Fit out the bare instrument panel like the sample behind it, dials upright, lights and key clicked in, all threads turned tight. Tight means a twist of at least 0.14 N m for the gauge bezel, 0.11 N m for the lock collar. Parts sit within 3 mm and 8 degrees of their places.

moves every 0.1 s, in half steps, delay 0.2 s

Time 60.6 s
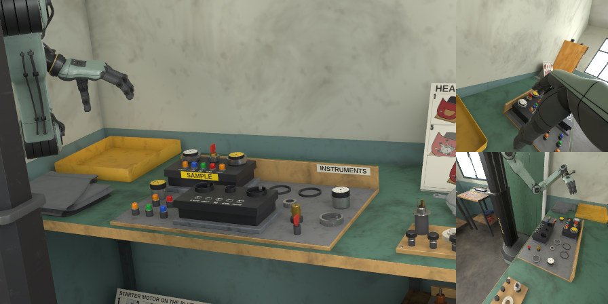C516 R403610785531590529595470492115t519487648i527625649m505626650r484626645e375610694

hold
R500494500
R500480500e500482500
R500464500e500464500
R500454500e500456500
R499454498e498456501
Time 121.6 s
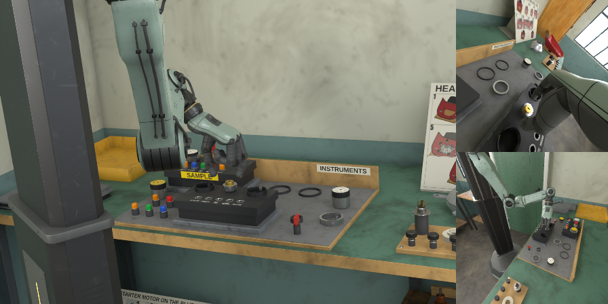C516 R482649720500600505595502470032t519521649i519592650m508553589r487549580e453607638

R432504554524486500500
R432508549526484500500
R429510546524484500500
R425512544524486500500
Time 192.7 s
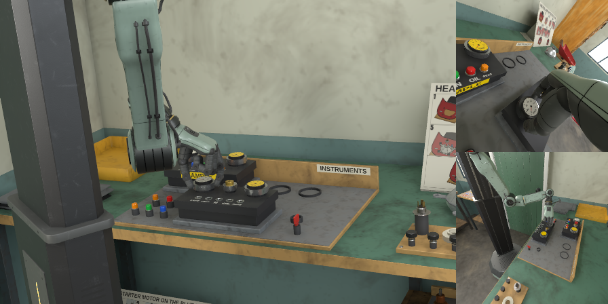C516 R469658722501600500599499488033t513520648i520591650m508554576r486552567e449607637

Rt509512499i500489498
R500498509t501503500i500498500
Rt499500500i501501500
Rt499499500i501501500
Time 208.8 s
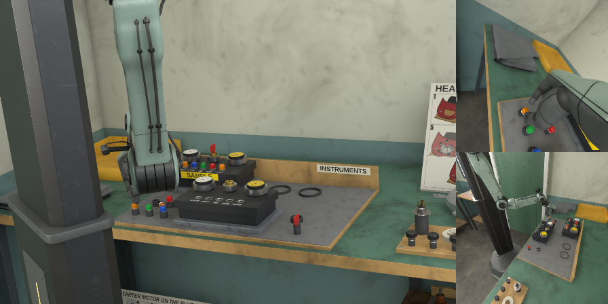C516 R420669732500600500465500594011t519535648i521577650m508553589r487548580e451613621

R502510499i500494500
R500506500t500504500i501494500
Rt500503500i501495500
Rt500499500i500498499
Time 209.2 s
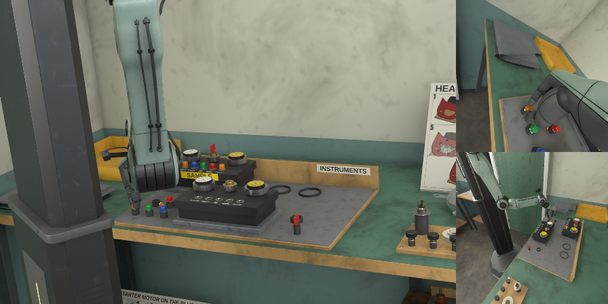C516 R420671732500600500465500594004t519539648i521571651m508553589r487548580e451613621

Rt501503499i501495498m500500499r500500499
Rt501508498i501491497m500500496r500500497
Rt501512497i502489497r500500496
Rm500500496r500500496
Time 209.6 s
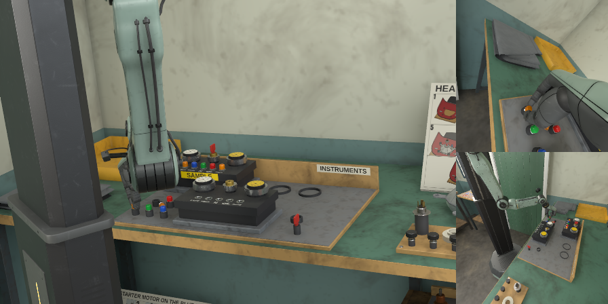C516 R420671732500600500465500594003t520539648i522570650m508553588r487548579e451613621

R500494500m500500496r500500497
R502484499m500500496r500500497
R507466497m500500496r500500497
R516450491t502511497m500500496r500501497
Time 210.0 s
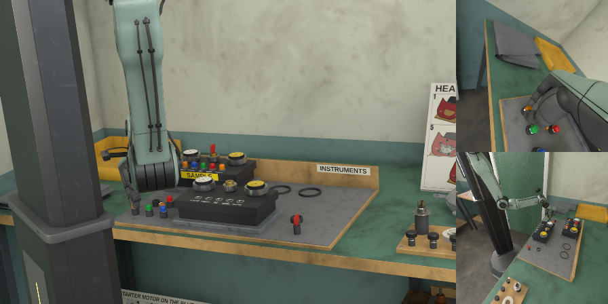C516 R421669732500600500465500594002t519540648i522569650m508553582r487548574e451613621

R539444479m500500496r500501497
R564448466
R577456457500502500500m500501497r500501497
R583466455
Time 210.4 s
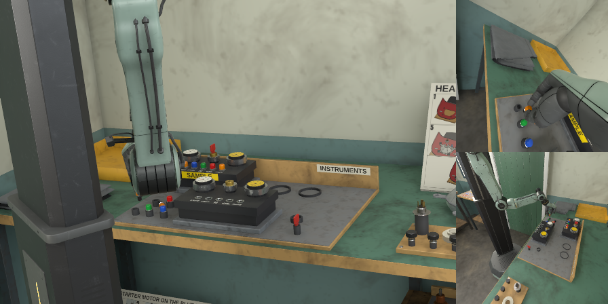C516 R429658728500600501465499594002t519540648i522569650m508553578r487549570e453614616

R586472456497502499500
R586476456497502499500r500502499
R585482454
R585488454499502498500
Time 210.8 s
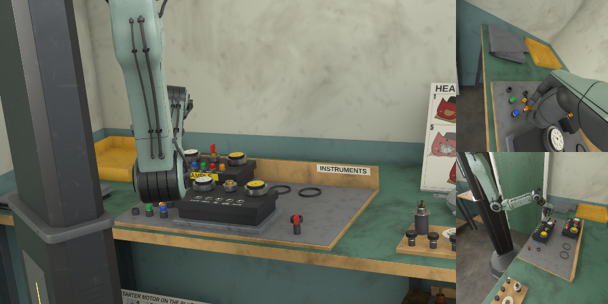C516 R449651717499600501467499594003t519540648i522569650m508554576r487551568e456615607

R575496461
R560504467497502499500
R538512481
R518516492
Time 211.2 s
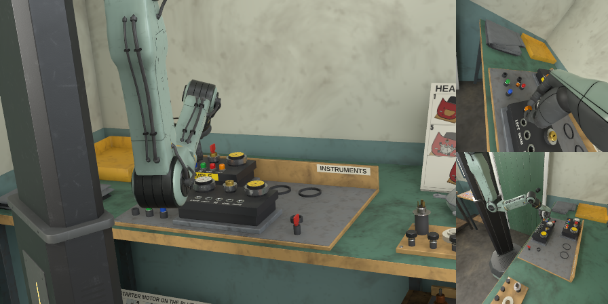C516 R464650708499600500468499595003t519540648i522569650m508554576r487552568e456615602

R505514498
R502508499
R500504500
hold
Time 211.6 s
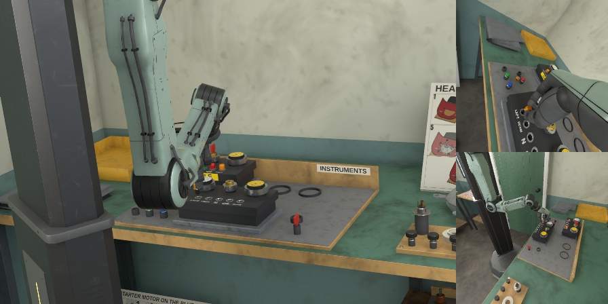C516 R466653708500600500468500595003t519540648i522569650m508554576r487552568e456615601

hold
hold
Rt503511497
hold
hold
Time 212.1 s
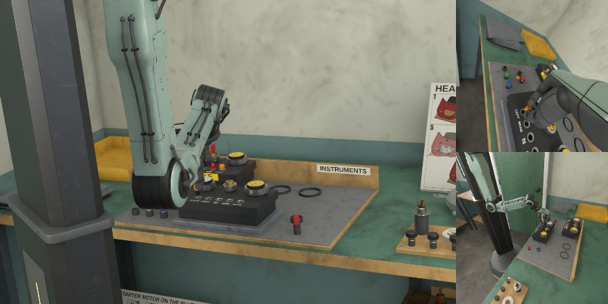C516 R466653708500600500468500595003t520540648i522569650m508554576r487552568e456615601

R501504502t503515495i502486495
R501508502t503516495
R501514502t503517495i502485495
R500520500
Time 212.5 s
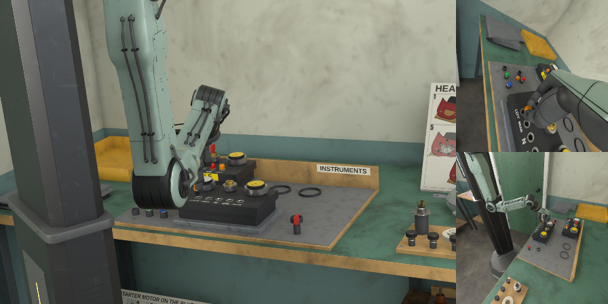C516 R466654708500600500468500595002t520540648i522569650m508554576r487552568e456615601

R499520498
R499518498
R499518498
R500512500t502512497i502488496
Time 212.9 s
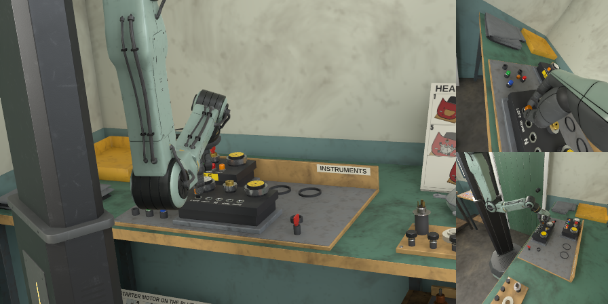C516 R466657708500600500468500595002t521541648i521569650m508554576r487552568e456615600

R500510500t501504499i501496499
R500506500t500499500i500501500
R500504500
R500502500t500499500i500501500
